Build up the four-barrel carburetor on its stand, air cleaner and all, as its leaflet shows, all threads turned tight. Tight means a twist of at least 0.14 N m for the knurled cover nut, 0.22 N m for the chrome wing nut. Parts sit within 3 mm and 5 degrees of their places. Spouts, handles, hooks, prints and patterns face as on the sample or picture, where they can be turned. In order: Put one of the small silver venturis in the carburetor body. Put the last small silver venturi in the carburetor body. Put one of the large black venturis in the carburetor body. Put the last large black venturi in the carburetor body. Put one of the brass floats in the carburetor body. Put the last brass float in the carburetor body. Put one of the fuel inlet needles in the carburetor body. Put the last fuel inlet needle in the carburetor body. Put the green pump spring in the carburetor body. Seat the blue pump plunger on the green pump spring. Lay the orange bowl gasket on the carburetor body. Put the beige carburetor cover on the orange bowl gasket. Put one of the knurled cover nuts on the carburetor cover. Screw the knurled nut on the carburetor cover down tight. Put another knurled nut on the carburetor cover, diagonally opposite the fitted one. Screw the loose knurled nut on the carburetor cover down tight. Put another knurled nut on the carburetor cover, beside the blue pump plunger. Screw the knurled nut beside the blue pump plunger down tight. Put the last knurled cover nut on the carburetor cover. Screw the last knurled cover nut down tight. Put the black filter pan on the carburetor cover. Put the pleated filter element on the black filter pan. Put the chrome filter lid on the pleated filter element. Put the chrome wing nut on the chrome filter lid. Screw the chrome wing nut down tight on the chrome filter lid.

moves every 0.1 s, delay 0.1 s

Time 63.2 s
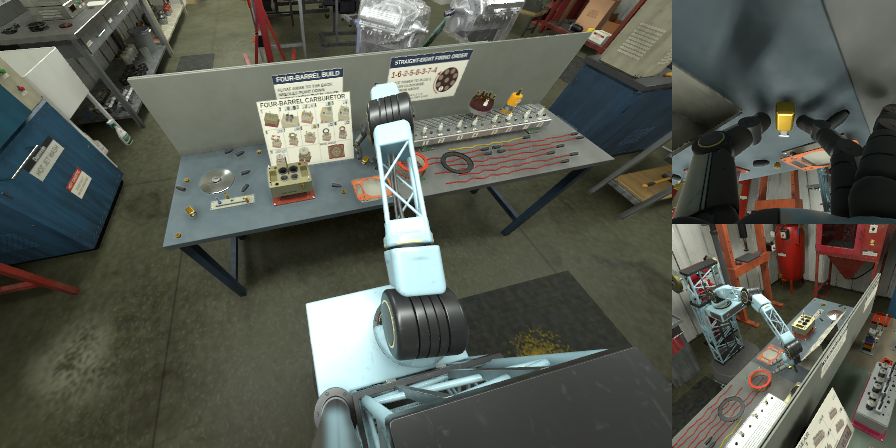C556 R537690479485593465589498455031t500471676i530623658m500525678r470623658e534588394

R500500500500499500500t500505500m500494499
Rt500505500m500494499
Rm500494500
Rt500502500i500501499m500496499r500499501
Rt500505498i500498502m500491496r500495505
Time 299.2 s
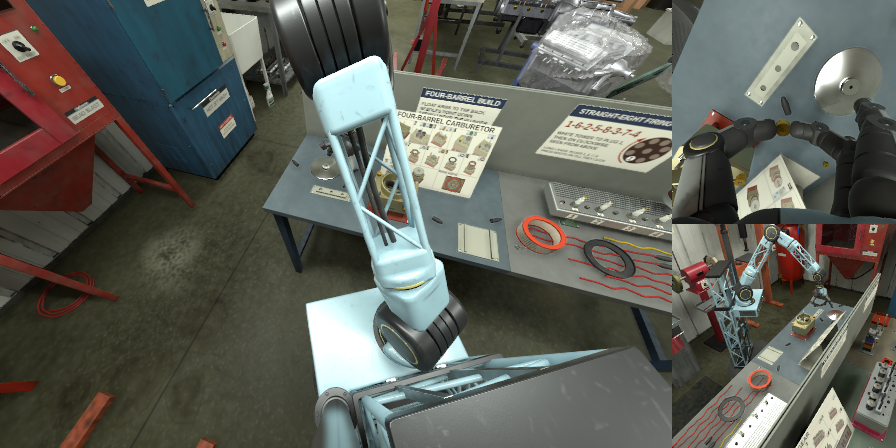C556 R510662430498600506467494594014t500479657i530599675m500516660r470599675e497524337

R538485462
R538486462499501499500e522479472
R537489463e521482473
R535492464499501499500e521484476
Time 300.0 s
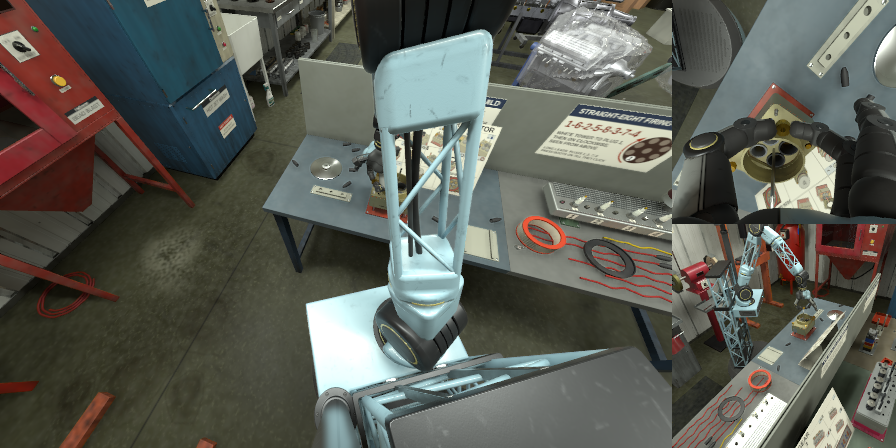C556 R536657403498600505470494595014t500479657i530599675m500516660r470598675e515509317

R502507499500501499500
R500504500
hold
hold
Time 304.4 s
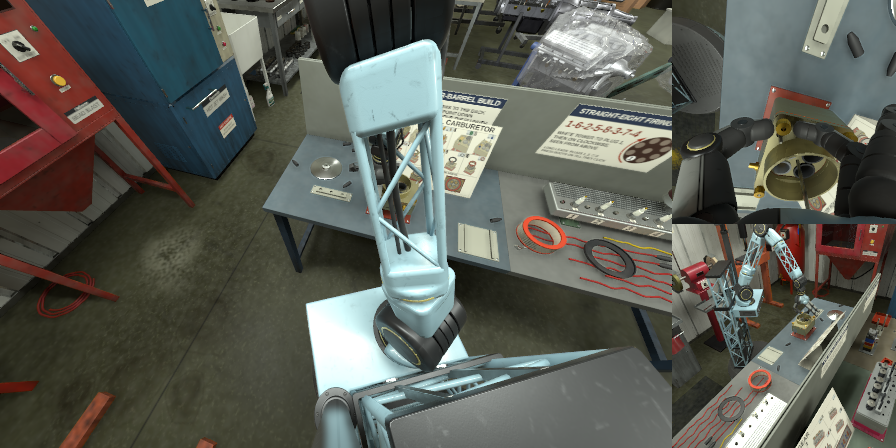C556 R537666401503600508509491599023t500476658i530624658m500522660r470624658e506513321

R489501493i500501499
R504501483
R521500485
R530500497
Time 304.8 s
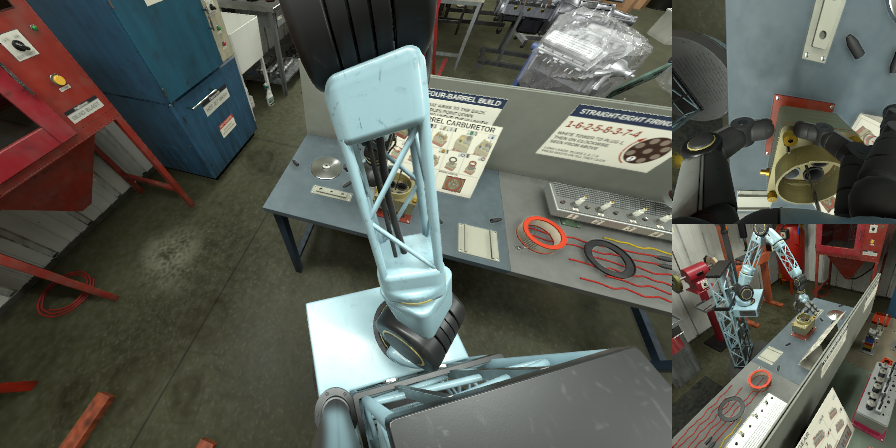C556 R533667398505600509515491598028t500476658i530625657m500527662r470624657e505512319

R527500510m500491497
R512498521m500491496
R493498524m500498499
R479499518e483508505
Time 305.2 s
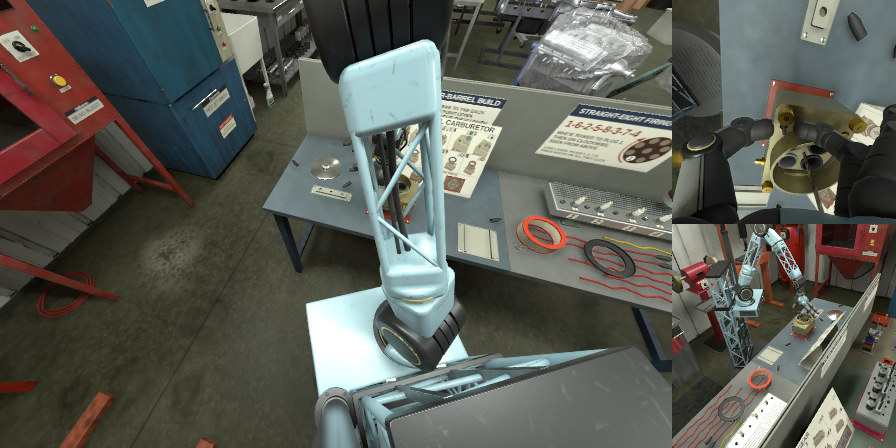C556 R541666403505600508515491599021t500476658i530625657m500520659r470624657e506514324

R470500503m500502501e483502494
R470501492t500507498
R490502480t500508497
R510501476t500503499
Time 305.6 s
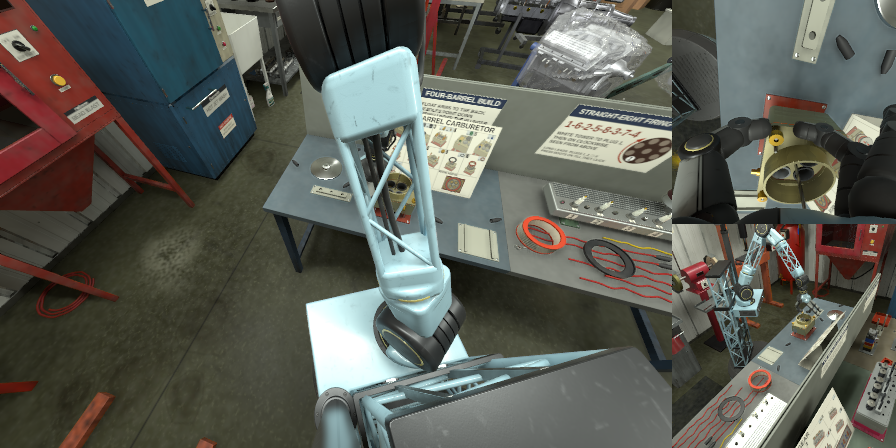C556 R532667403505600508515491599025t500474659i530625657m500522660r470624657e502515321

R524501485t500501500
R530500498t500499500
R527500510m500492498
R512499521m500491497
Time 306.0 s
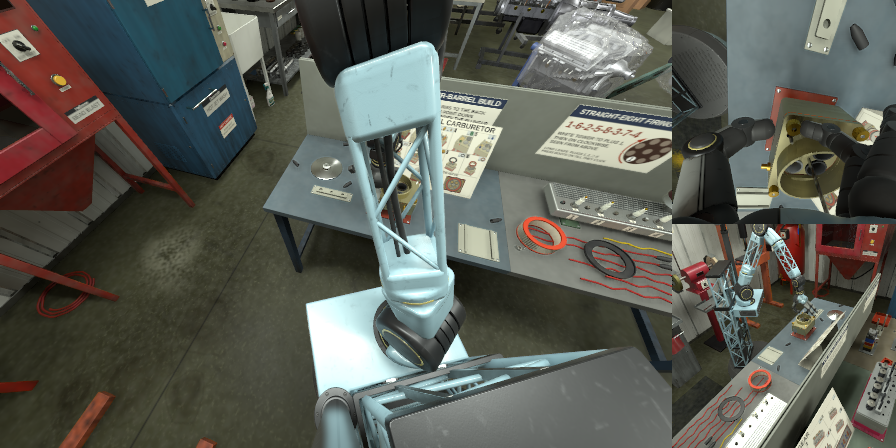C556 R538667398505600508515491599029t500476658i530625657m500529662r470624657e506512320

R493499524m500497499
R479499517m500501500e483508504
R469499502
R469501493t500507498
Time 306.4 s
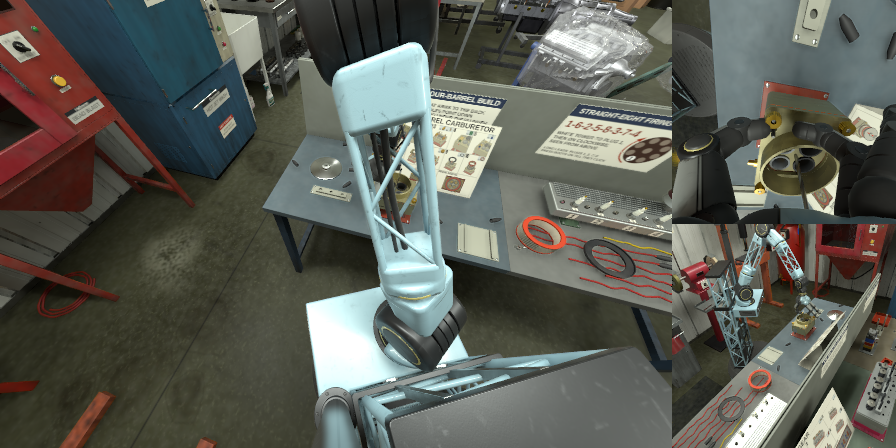C556 R536666405504600508514492599029t500469660i530625657m500521660r470624657e502515323

R490502481t500507497m500501500
R510501476t500503499
R524501484t500501500
R530500498
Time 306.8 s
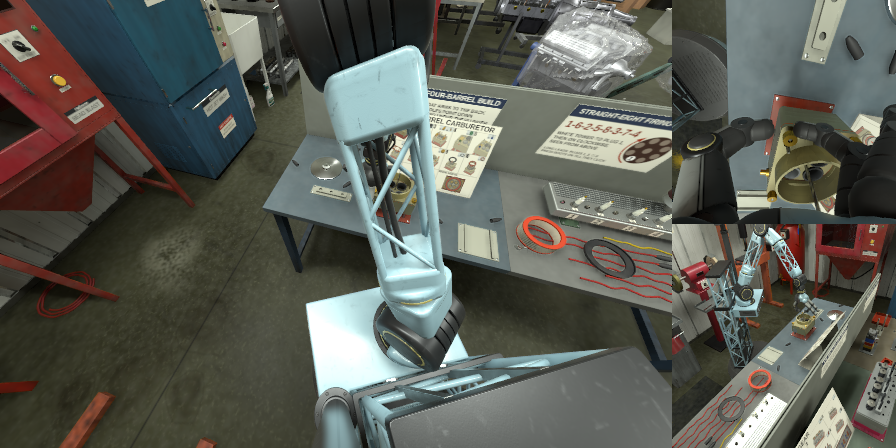C556 R533667399505600508515491598023t500476657i530625657m500523660r470624657e503513319

R527500510m500492498
R512499520m500491497
R492499523m500498499
R479499518m500501500e483508505
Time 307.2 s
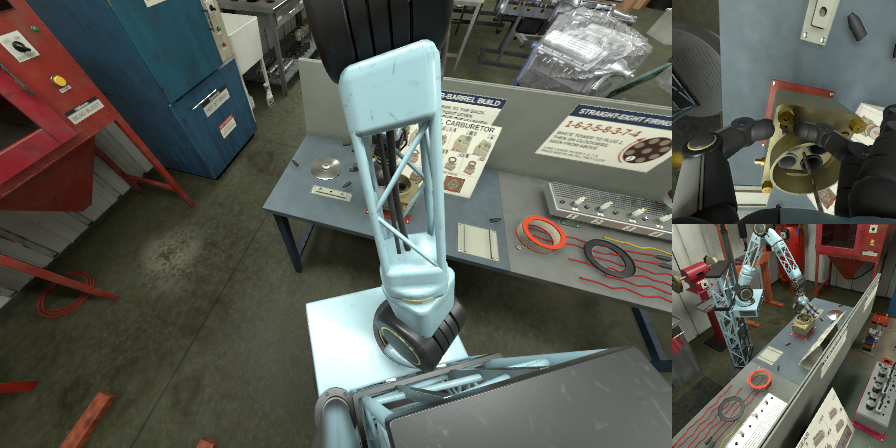C556 R541667402505600508514491599021t500476658i530625657m500521660r470624657e507514323

R470499503t500501500e483503493
R470501493t500506498
R489502481t500507497
R509501476t500503499
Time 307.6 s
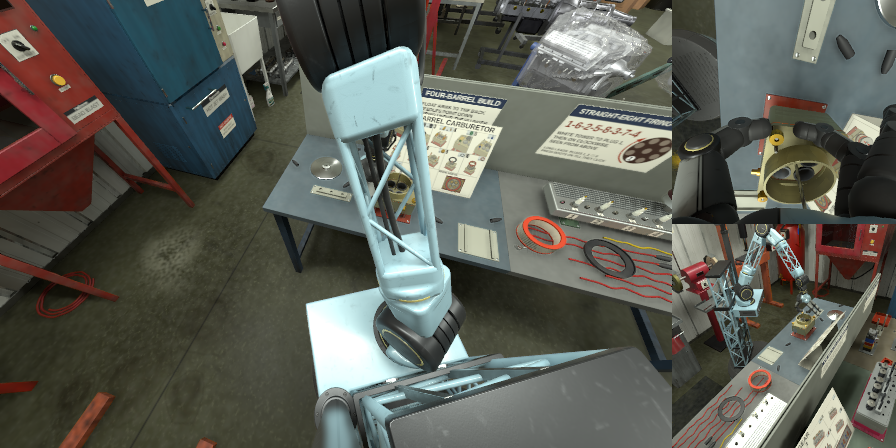C556 R532667403505600508515491599024t500474659i530625657m500521660r470624657e502515321

R524501484t500501500
R531500498
R529500510
R513499521m500491498
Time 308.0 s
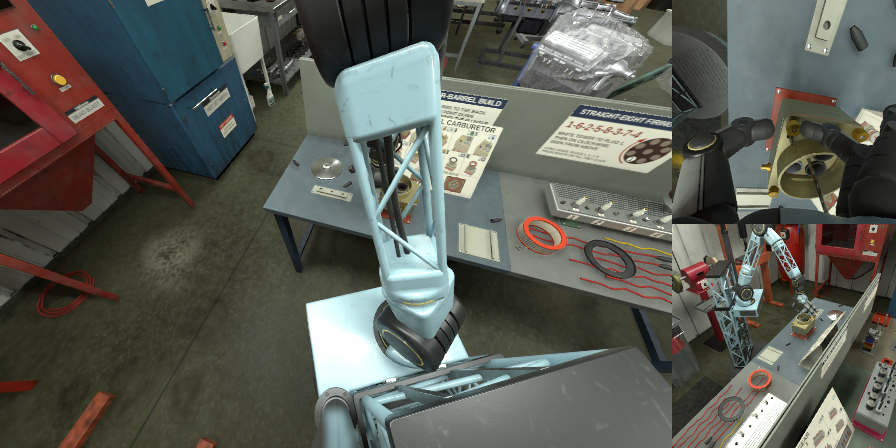C556 R538667398505600508515491599029t500476658i530625657m500529662r470624657e506512319

R492499523m500498500
R479499517
R469499503m500501500e483502493
R470501493m500501500
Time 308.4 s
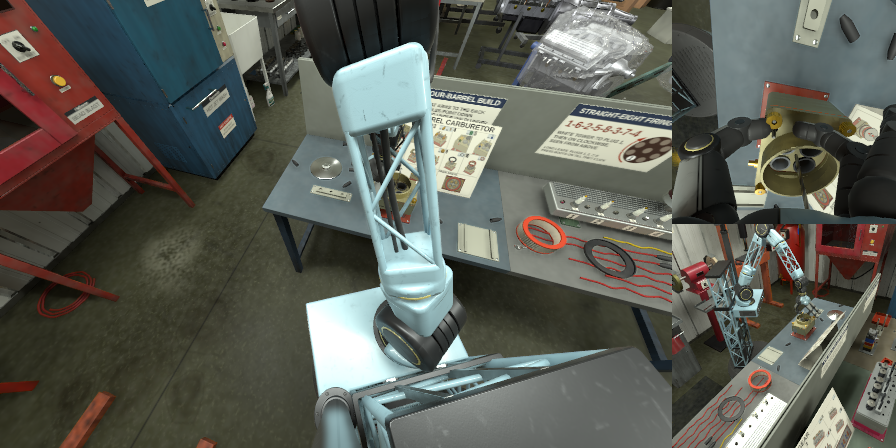C556 R538666404504600507515492599028t500470660i530625657m500521660r470624657e504515324

R489502481t500507497
R510501476t500502499
R524500484
R531500498
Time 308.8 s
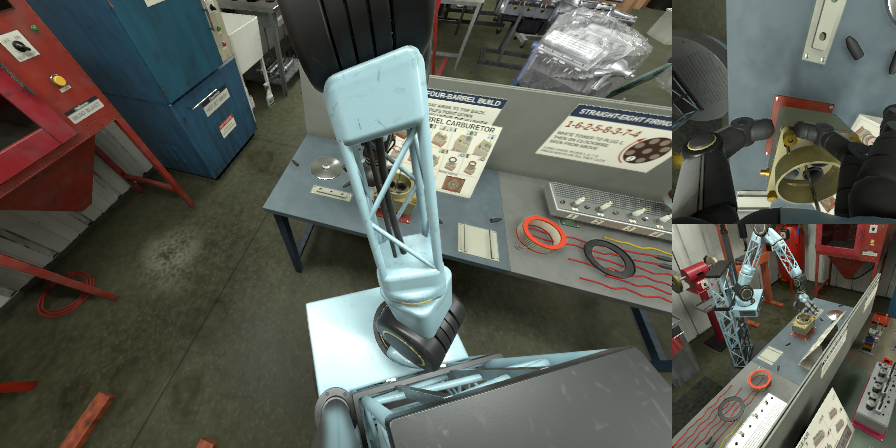C556 R533667399505600508515491598023t500476658i530625657m500523660r470624657e503513319

R528501510m500492498
R512499521m500491497
R492499523m500498499
R481499517m500501500e484508505
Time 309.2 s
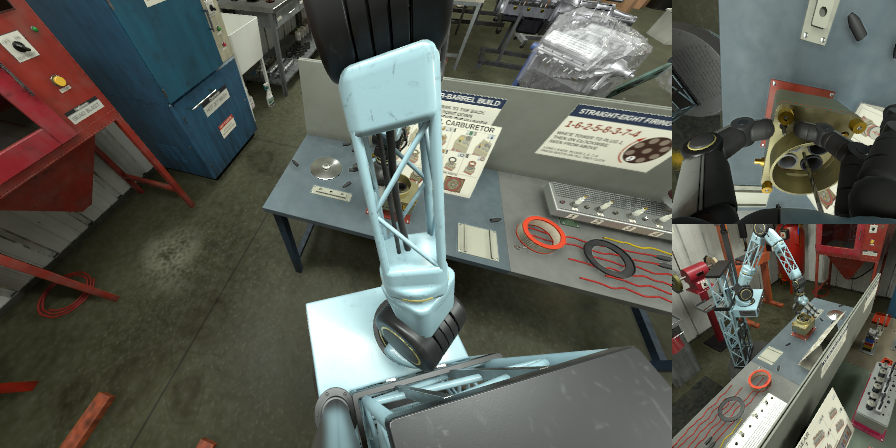C556 R541667402505600508514491599021t500476658i530625657m500521660r470624657e507514323

R483500501
R492501491t500506498
R503501489t500508497
hold
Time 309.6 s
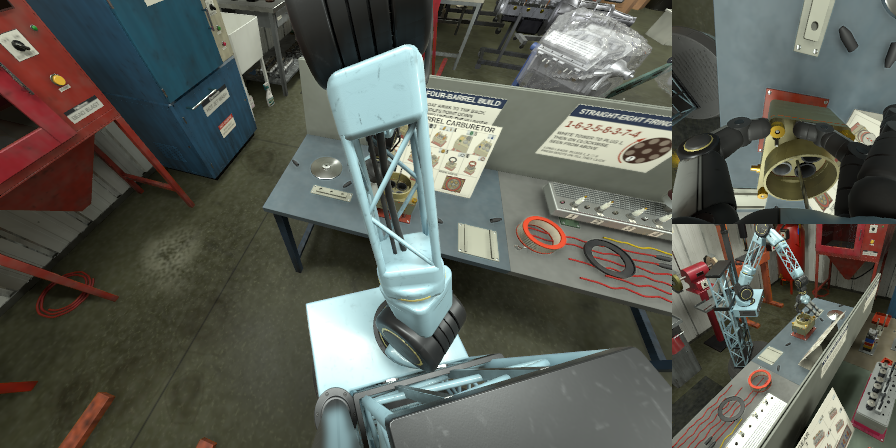C556 R537667402505600508515491598024t500474658i530625657m500521660r470625657e504514321

Rt500501499
Rt500499500
R502500499
R507500493
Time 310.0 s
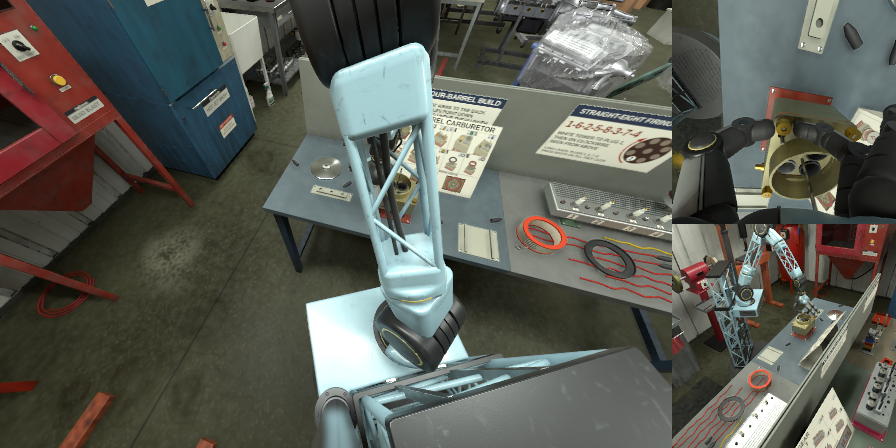C556 R537667401505600508515491598022t500476657i530625657m500521660r470625657e504514322

R512500490
R512499502
R505499517
R490500523
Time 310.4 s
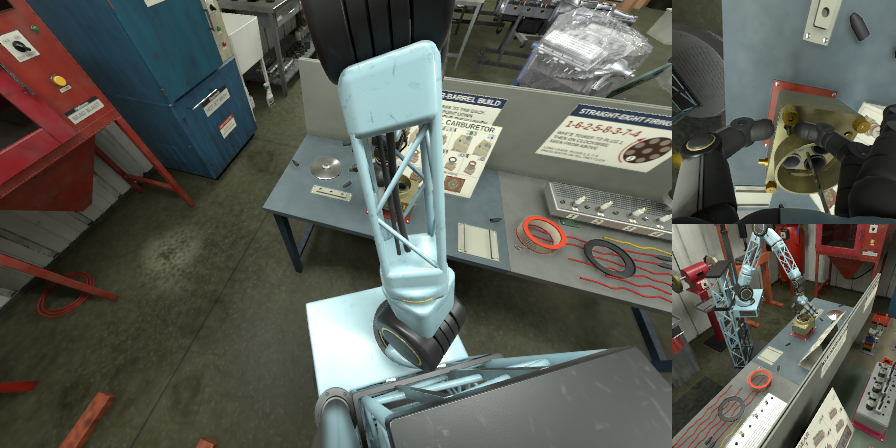C556 R540666400504600508515491598023t500476658i530625657m500522660r470625657e506513322

R477500517
R468499504
R471501493t500508498e486499487
R490502479t500507498
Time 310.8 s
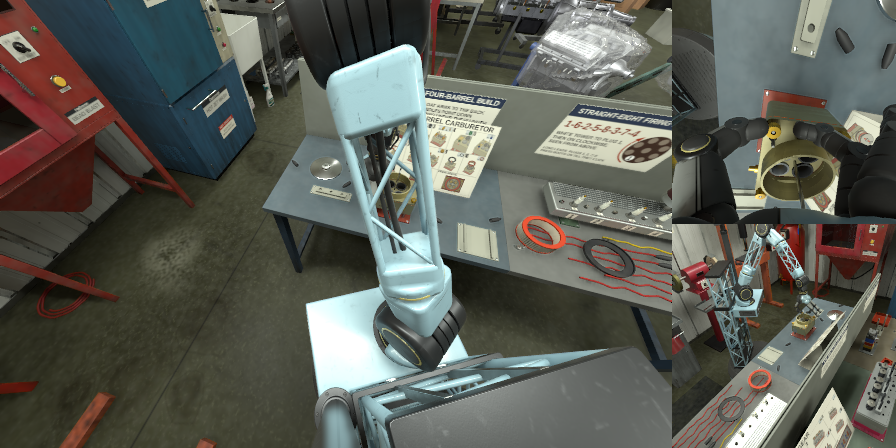C556 R532666405505600508515491598026t500472659i530625657m500521660r470625657e501515321

R509501475t500503499
R525501485t500501500
R531500498t500499500
R531500511
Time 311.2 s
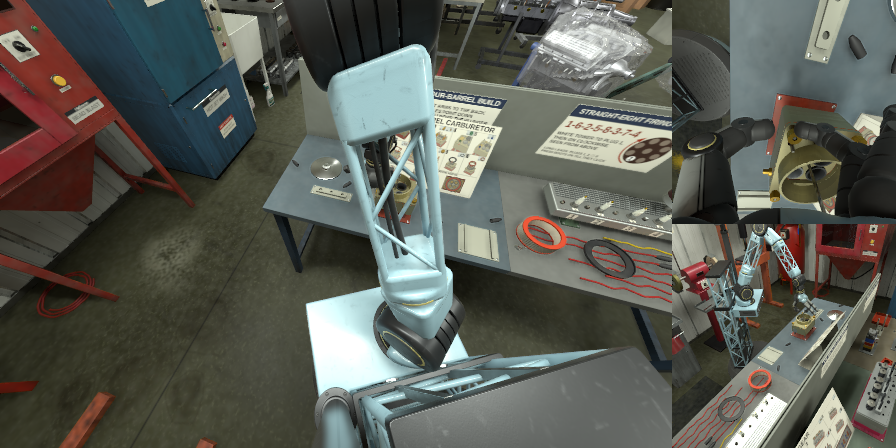C556 R533667398504600509514491599025t500477657i530625657m500525661r470625657e504513318

R516499520t500499500m500493498
R490499523
R476499517
R469499504t500503500
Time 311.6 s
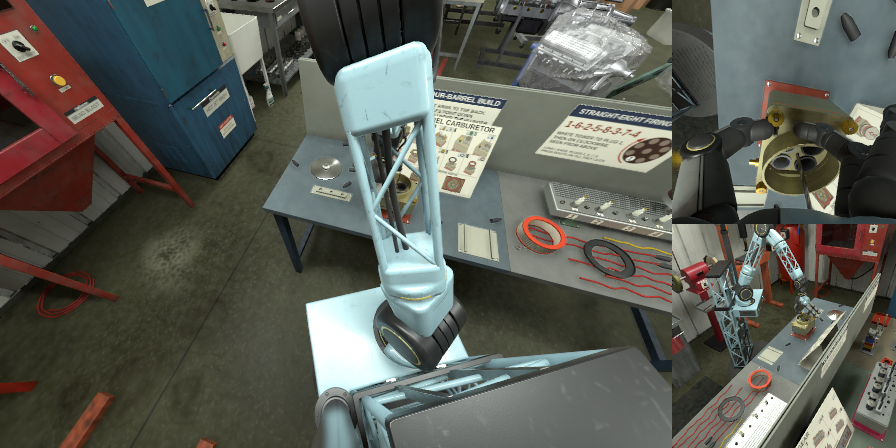C556 R540667404505600507515492599025t500473658i530625657m500522660r470625657e505515324

R471501493t500508498e486499487
R490502480t500507498
R509501475t500502499
R525501484m500501500
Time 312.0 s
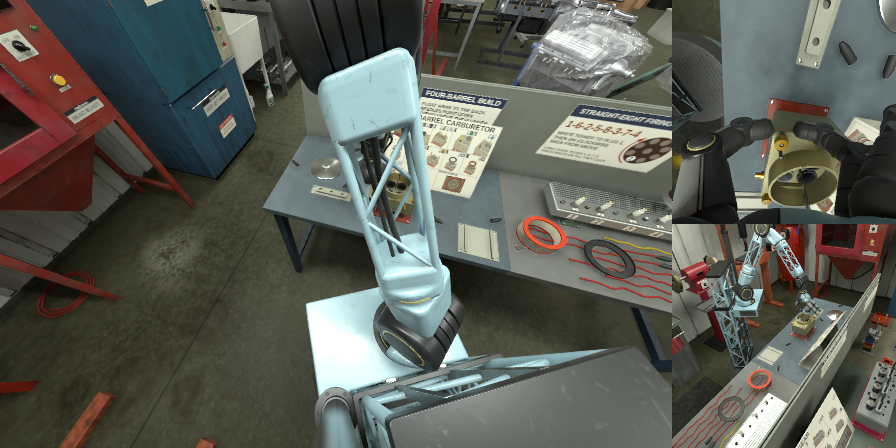C556 R530667401505600508515491598023t500476658i530625657m500522660r470625657e501514320

R531500498
R531500511m500497499
R515499521m500492498
R490499523
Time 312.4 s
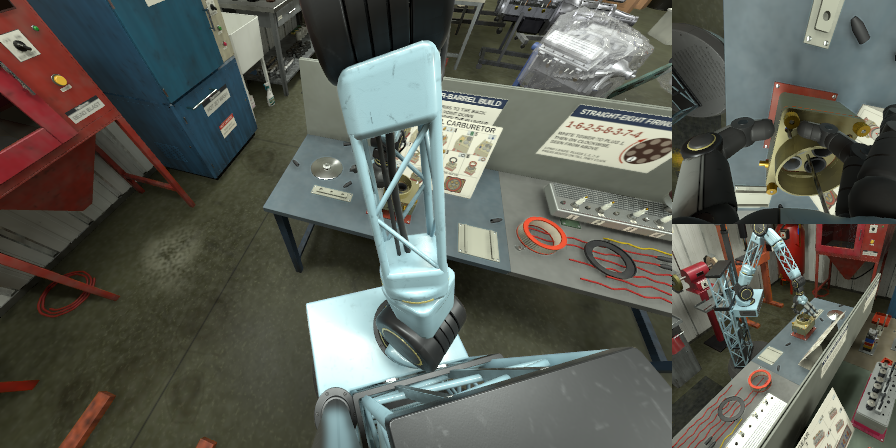C556 R540667399504600508515491598025t500476658i530625657m500525661r470625657e506513321

R476499517m500499500
R469500504m500500501e483503493
R471502493t500508498m500501500e486500487
R490502480t500507498
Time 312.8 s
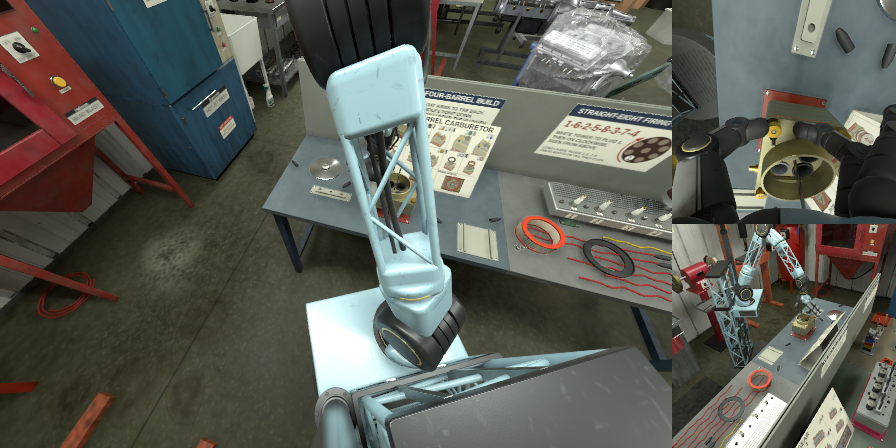C556 R533666405504600508515491599027t500471659i530625657m500521660r470625657e502515323

R510500476t500502500
R524500485
R530500498t500499500
R529500510m500495499
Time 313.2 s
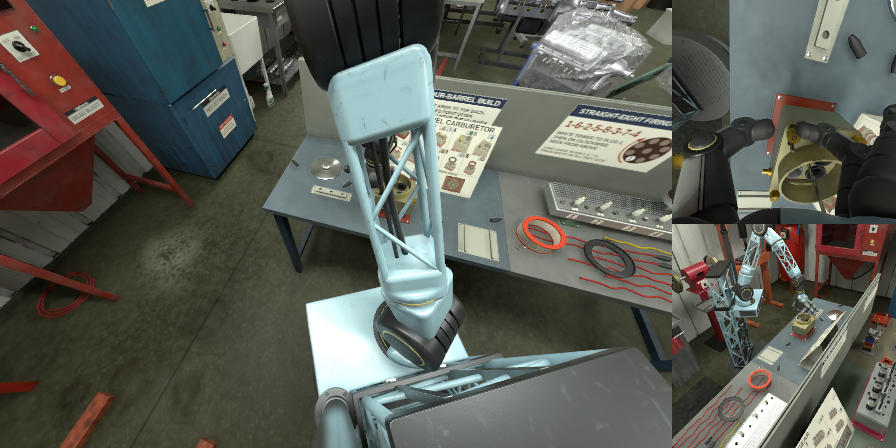C556 R533667398504600509514491599027t500476658i530625657m500527661r470625657e504512318

R514500520m500492498
R490499524m500497500
R476499518
R469499504m500501500e483503493
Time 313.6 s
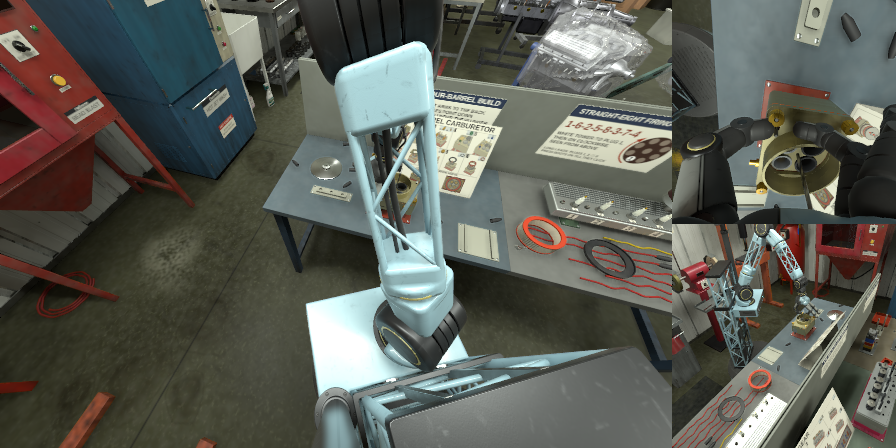C556 R540667404505600507515492599025t500473658i530625657m500521660r470625657e505515324

R471502493t500508498e486499487
R490503480t500507498e498494485
R510500475t500503499e510491487
R525500484t500501500
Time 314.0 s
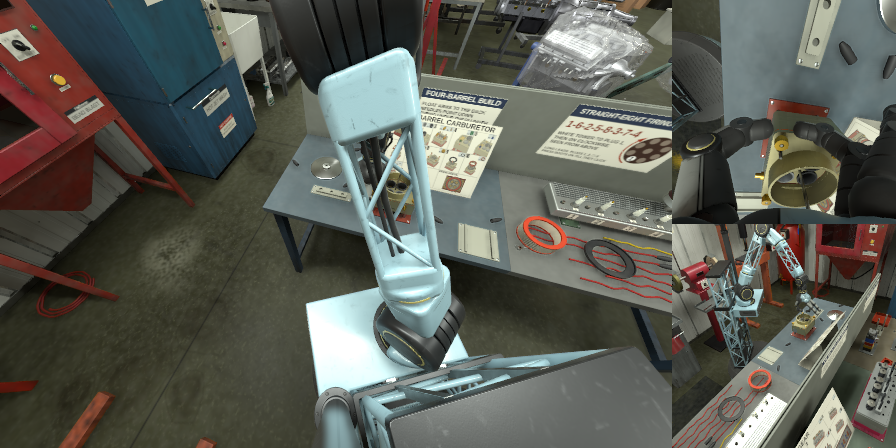C556 R531667401505600508515491598023t500475658i530625657m500522660r470625657e501514320

R530500498t500499500
R529501511t500499500
R513500521m500492498
R490499524m500497499
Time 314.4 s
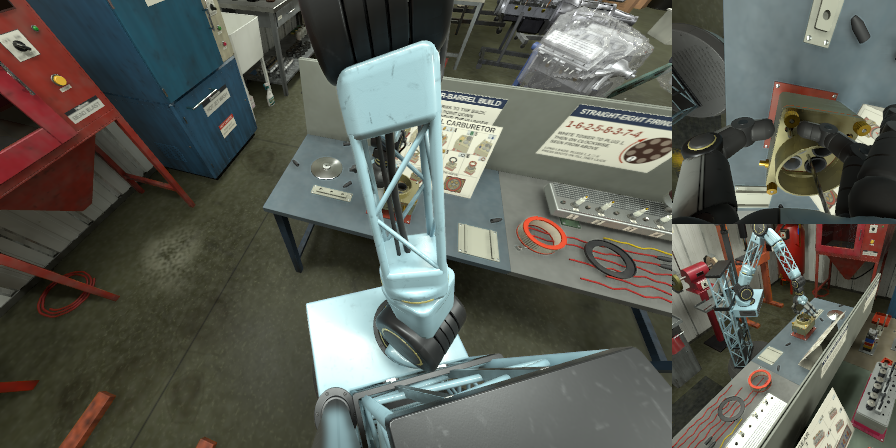C556 R540667401504600508514491599023t500476658i530625657m500523660r470625657e505514323

R477499517
R469499504m500501500
R470501493t500508497
R490502480t500507498e497495485
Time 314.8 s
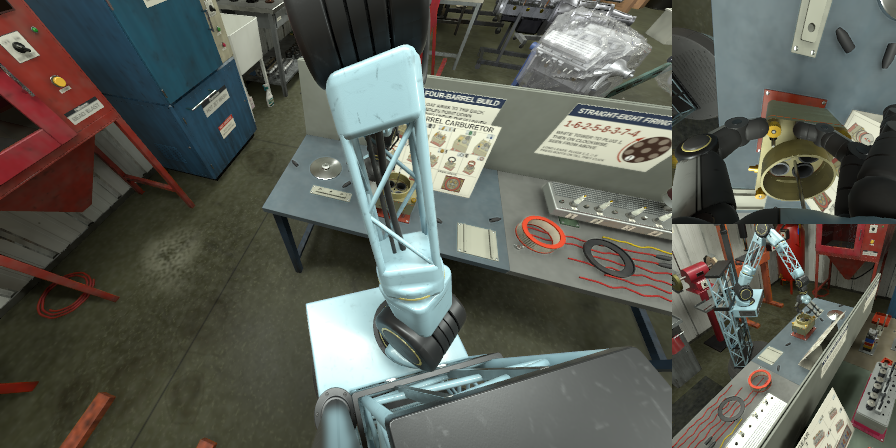C556 R532667405505600508515491599026t500472659i530625657m500522660r470625657e502515322

R510501475t500503499e507492487
R525501485t500501500e514493497
R530500498e514497507
R530500511t500499500m500495499
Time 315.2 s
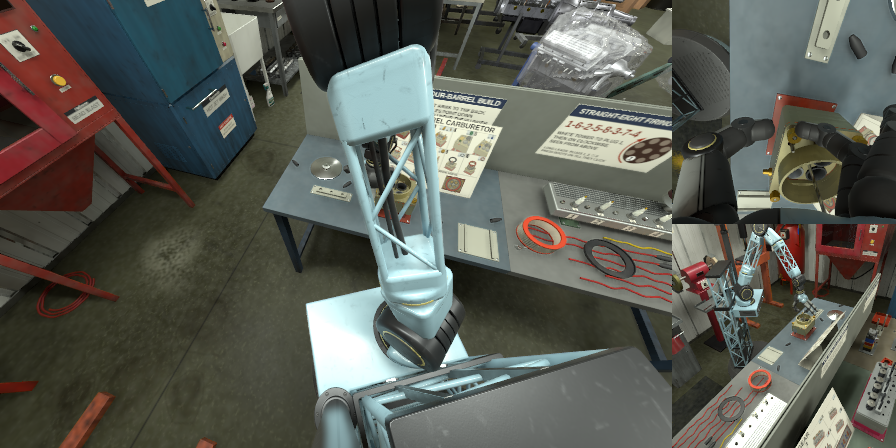C556 R533667398504600509514491599027t500476658i530625657m500527661r470625657e504513318

R514499520m500492498
R490499524m500497499
R476499517
R467501505t500504500m500501501
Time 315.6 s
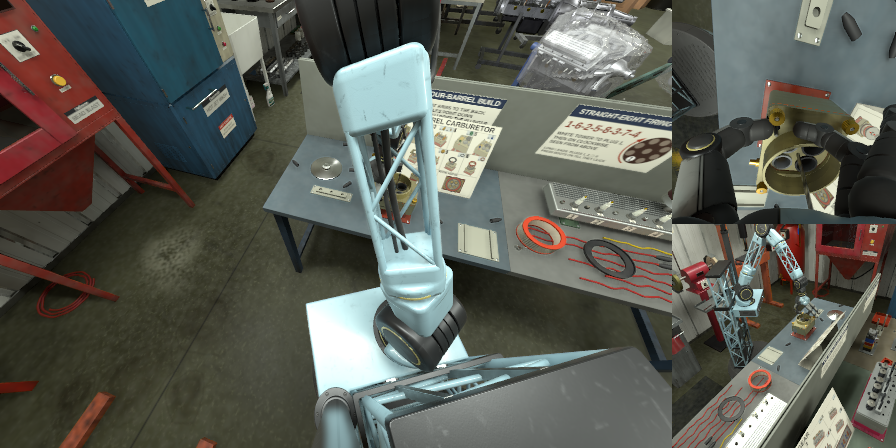C556 R539666404504600507515492599028t500470659i530625657m500521660r470625657e503515324

R469503494t500508498
R485503482
R498500479t500502499
R503500486
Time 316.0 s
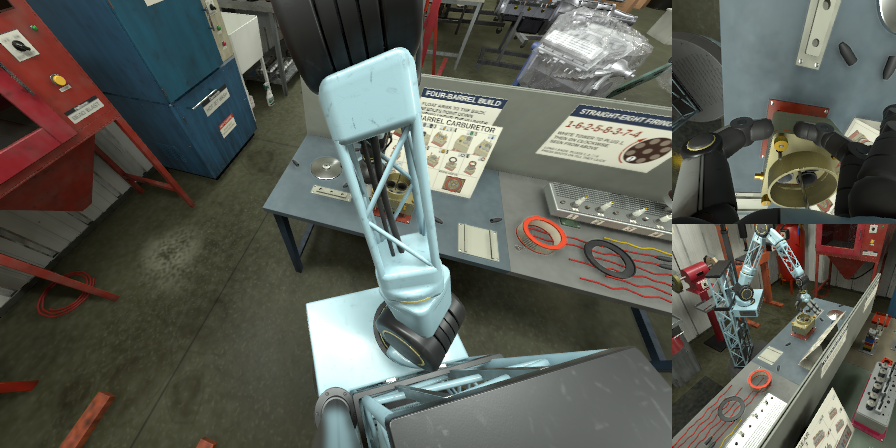C556 R530667402505600508515491598023t500476658i530625657m500522660r470625657e501514320

hold
hold
hold
R500500502
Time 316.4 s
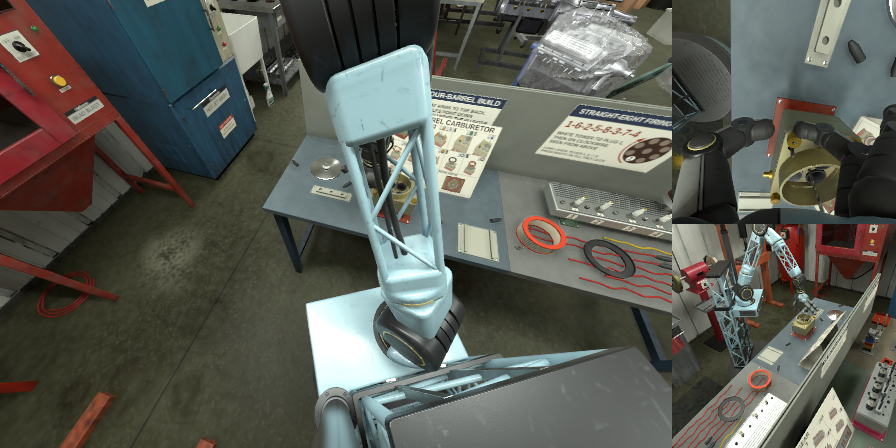C556 R530667398505600508515491598022t500476658i530625657m500522660r470625657e502513318

R503500502
R515500501e504501503
R526500498e509499504
R521500498
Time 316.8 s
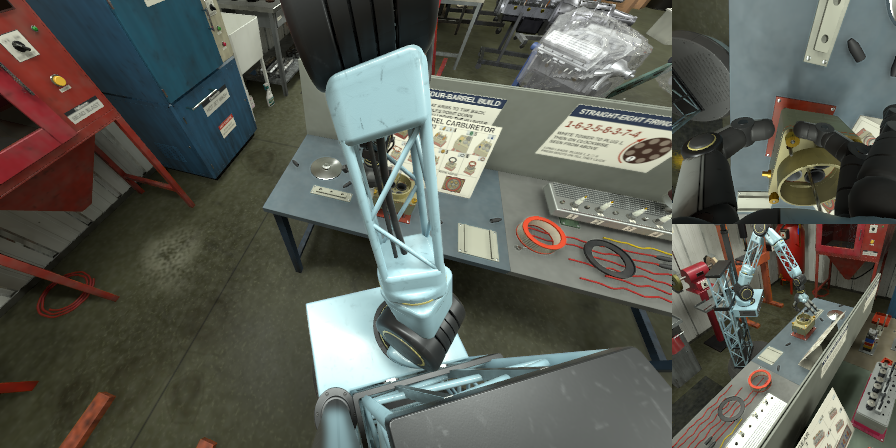C556 R533667399505600508515491599024t500476658i530625657m500524661r470625657e504513319

Rm500497499
R505501497
hold
R503501499
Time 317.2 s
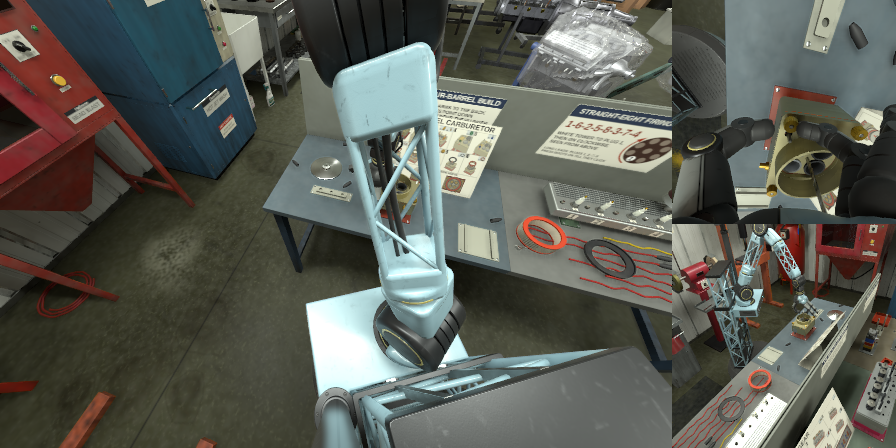C556 R537667399505600508514491599026t500476658i530625657m500526660r470625657e505513320

R503501506
R500501513
R486501512
R474500504
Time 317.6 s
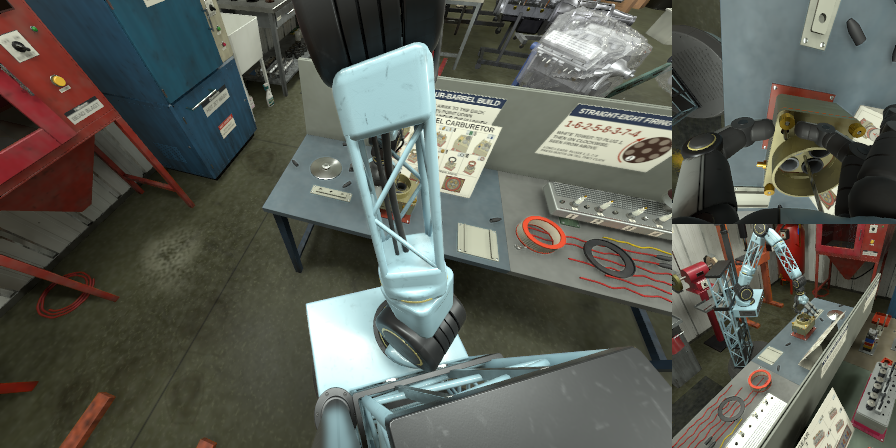C556 R538667401505600508515491598023t500476657i530625657m500523660r470625657e504514322

R476500493
R488501486
hold
R503499497
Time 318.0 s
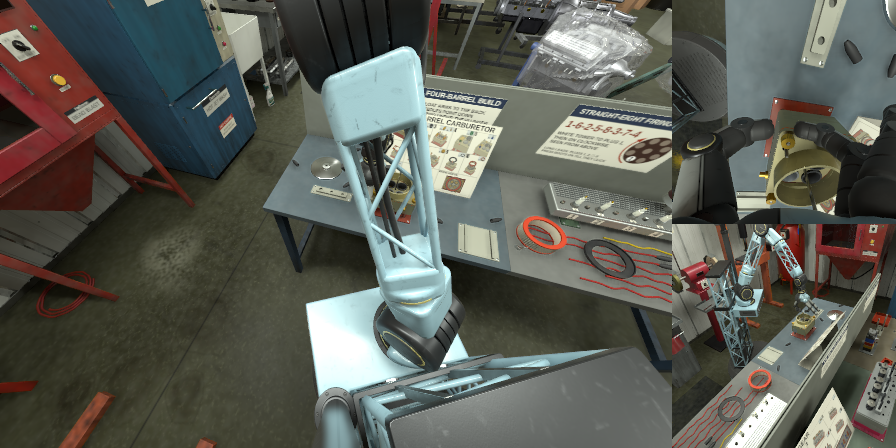C556 R530667399505600508515491598023t500476658i530625657m500522660r470625657e502513318

R514500500
R525500498
R522500497
R516501497
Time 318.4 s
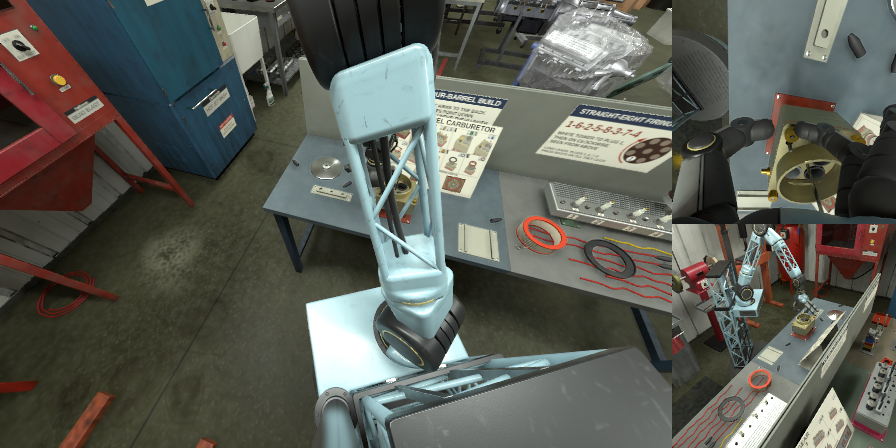C556 R534667399504600508514491599025t500476658i530625657m500524660r470625657e505513319

hold
hold
R502501507
R499500514e492506510
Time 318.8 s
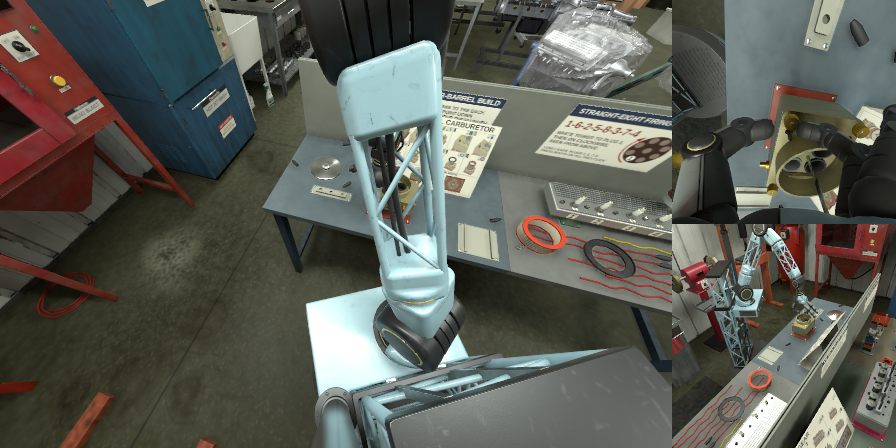C556 R538667398505600508515491598027t500476658i530625657m500526660r470625657e506512320

R486500513e487506505
R473500504e485503496
R476500492e491499489
R489501485
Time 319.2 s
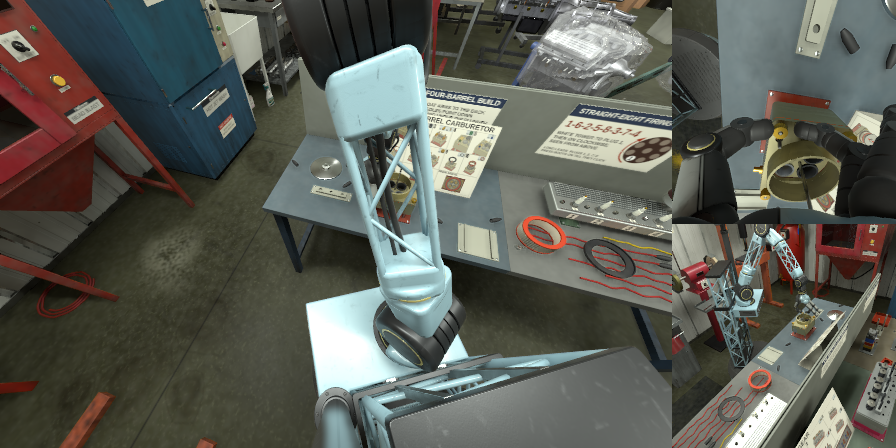C556 R533667402505600508515491598024t500476658i530625657m500523660r470625657e502515321

R499501489
R503500497
R515500500
R525500498
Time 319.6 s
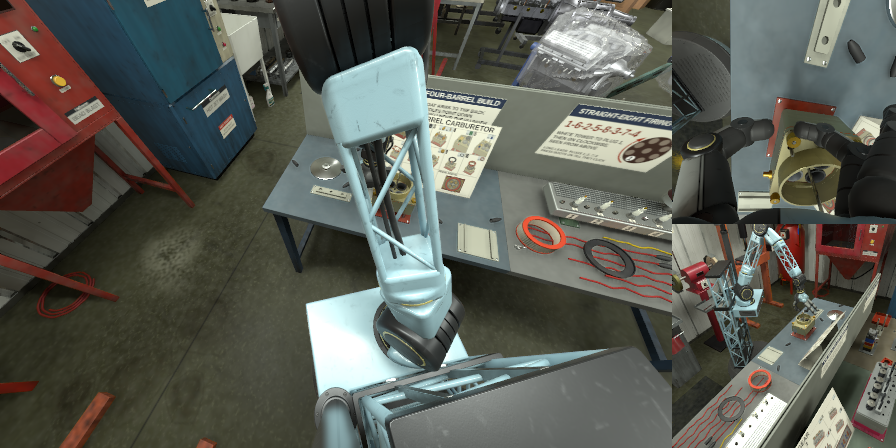C556 R530667399505600508515491598023t500476658i530625657m500522660r470625657e502513318

R521499498
R518500497
R517500497
R516500497
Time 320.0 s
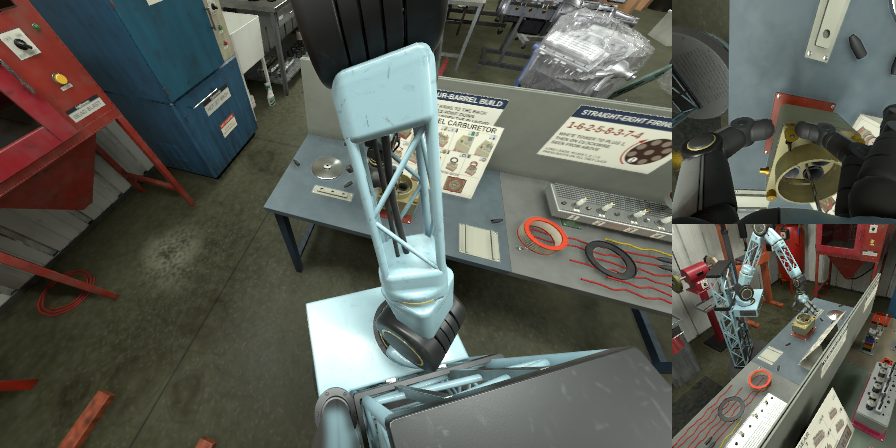C556 R535667398504600508513491599025t500476658i530625657m500524660r470625657e505513319

hold
R508501500
R495500505
R491500506
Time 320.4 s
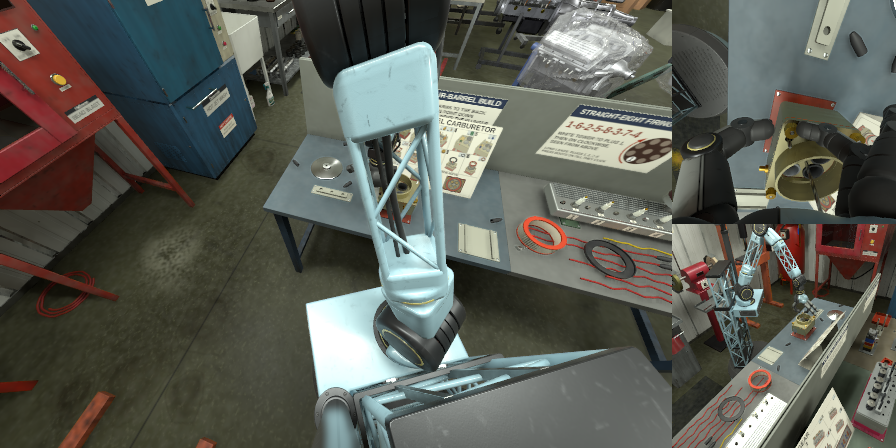C556 R535667399505600508513491599026t500476658i530625657m500525660r470625657e504513320

R491500504
R495500501
R498499500
hold
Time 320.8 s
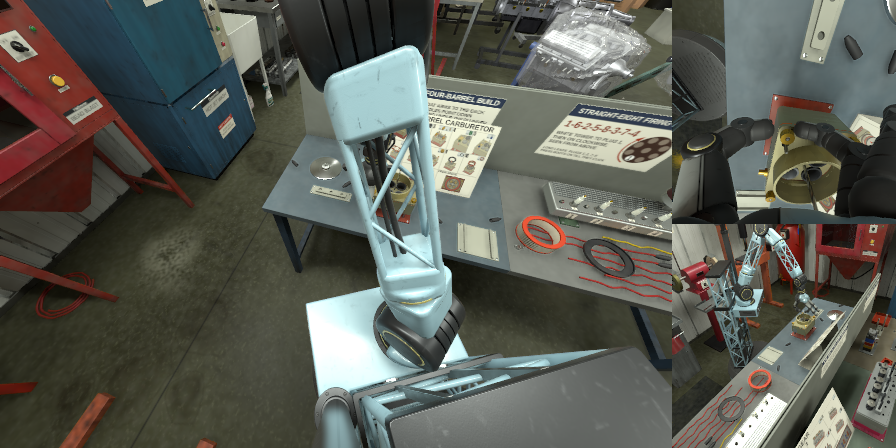C556 R532667400505600508515491599023t500476658i530625657m500523660r470625657e502514320

R498496501500497500500
R497490502500493499500
R492483509500488497500
R486480519499483496500t500499500m500501500
